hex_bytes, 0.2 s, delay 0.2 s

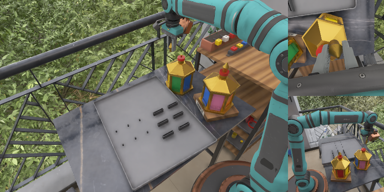R 105 501 846, -1 100 0, -55 -1 83, 25. Camera 1479, -5 71 71, 100 8 0

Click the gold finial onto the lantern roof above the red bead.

7A4795892806807801FFF
